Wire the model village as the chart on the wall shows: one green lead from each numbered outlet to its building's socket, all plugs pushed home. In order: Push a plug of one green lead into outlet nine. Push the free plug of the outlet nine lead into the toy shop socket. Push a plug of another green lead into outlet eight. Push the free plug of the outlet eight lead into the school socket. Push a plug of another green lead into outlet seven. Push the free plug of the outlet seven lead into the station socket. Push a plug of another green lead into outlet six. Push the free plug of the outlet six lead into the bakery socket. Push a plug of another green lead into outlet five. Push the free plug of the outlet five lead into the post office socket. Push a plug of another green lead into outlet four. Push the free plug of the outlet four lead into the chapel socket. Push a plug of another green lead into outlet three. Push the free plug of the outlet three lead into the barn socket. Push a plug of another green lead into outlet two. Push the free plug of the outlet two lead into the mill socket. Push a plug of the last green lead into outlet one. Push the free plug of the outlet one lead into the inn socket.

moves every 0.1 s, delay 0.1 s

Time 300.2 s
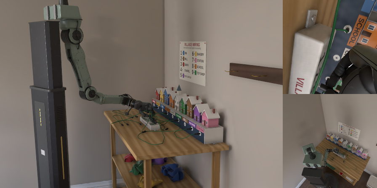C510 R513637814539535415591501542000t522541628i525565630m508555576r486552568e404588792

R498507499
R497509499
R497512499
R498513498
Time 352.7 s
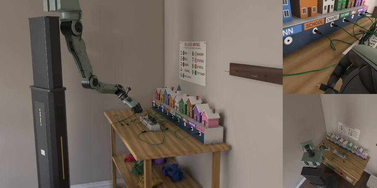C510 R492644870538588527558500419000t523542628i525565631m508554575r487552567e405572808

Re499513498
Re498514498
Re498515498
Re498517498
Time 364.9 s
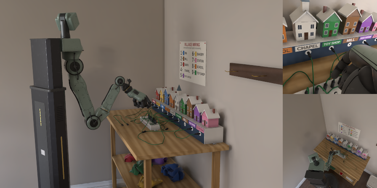C510 R500619811521590537587500450038t520517639i520595640m508553589r487549579e411637784

R501499495500501500500
R503498486500503500500
R504497475501505500500
R506496461502508501500
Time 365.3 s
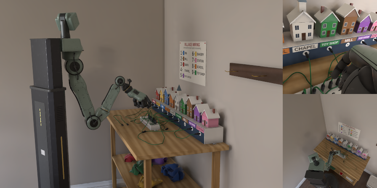C510 R501618806522590537585500447038t520517639i520595640m508553589r487549579e411637782

R509496448502512501500
R510497442502515501500
R509498441502517501500
R509499442502519501500
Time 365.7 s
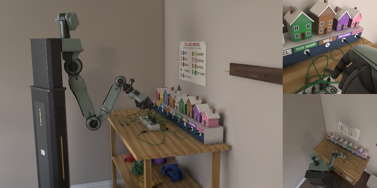C510 R504617783528589536574504432038t520517639i520595640m508553589r487549579e415637776

R510499442502520502500
R510500441503520502500
R510501441503520501500
R510502441502520501500
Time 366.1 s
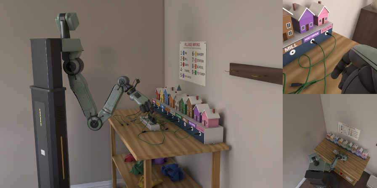C510 R508617757535588532551510415038t520517639i520595640m508553589r487549579e420635769

R510504442502520502500
R510510443502519502500
R510516444502518501500
R509524447502518501500
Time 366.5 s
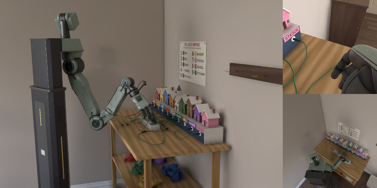C510 R513620731541588525525516404038t520517639i520595640m508553589r487549579e425632761

R509532452501516501500
R507537463501513501500
R504538475500509500500
R502530487499505500500
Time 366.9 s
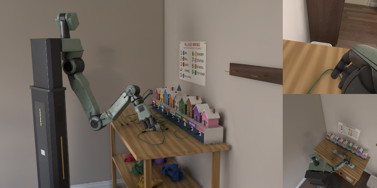C510 R516634712544588519504520402038t520517639i520595640m508553589r487549579e422633758

R501518496
R501508500
hold
R500500501
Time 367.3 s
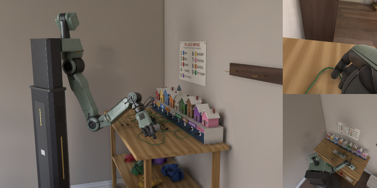C510 R516641710544588517501519402038t520517639i520595640m508553589r487549579e420634759

hold
hold
R500503501500501500500
R499507501
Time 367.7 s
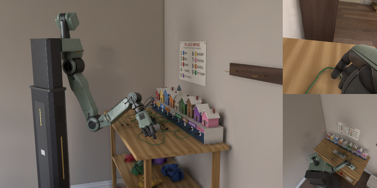C510 R516641710545588517501519402038t520517639i520595640m508553589r487549579e420634759

R498512500
R498515500
R499512501
R499507501
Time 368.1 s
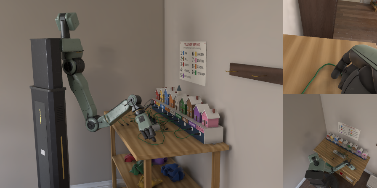C510 R515647710544588517500519402038t520517639i520595640m508553589r487549579e417635760

R499504498
R498502494
R496500487
R494500480i500501500
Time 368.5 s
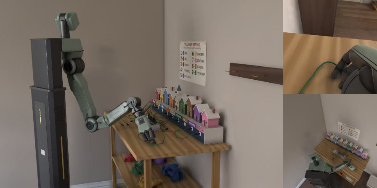C510 R515648708545588517500519402038t520517639i520595640m508553589r487549579e416635760

R492500476
R492500475
R492500474
R492500474i499502501
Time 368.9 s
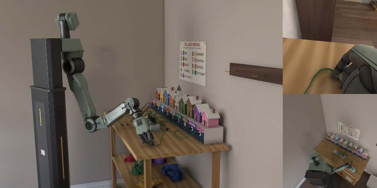C510 R511648698545588517500519402038t520517639i520595640m508553589r487549579e416634756

R492500474
R492500474
R492501475
R493501476
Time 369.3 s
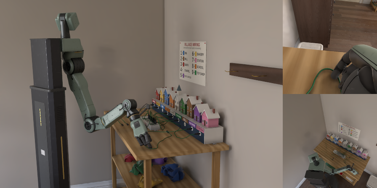C510 R508648686545588517500519402038t520517639i520595640m508553589r487549579e416633751

R495501481
R496501488i500503500
R498497495
R499491499i499504500
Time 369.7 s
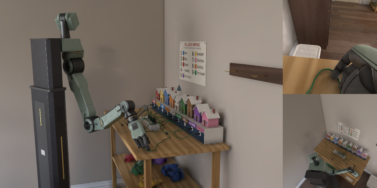C510 R505648679545588517500519402038t520517639i520595640m508553589r487549579e417633748

R500483500i500501500
R501477500i500499500
R501481500
hold
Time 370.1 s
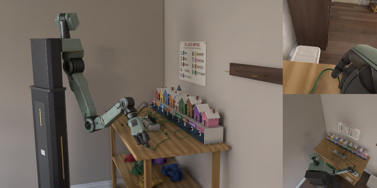C510 R505640679545588516500518402039t520517639i520597640m508553589r487549579e419631746

Ri500499500
hold
hold
R499499503500499500500t500500499i500499499
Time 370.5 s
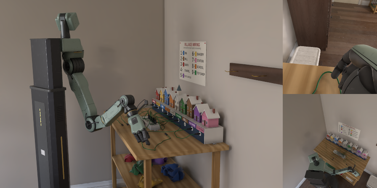C510 R505639679545588517500519402039t520517639i520596640m508553589r487549579e419631746

R498499507500497499500t501504493i501496493
R496499516499491499500t502507490i502493490
R493498525498485498500t502510492i502491493
R491497534498478497500t501510496i502490497
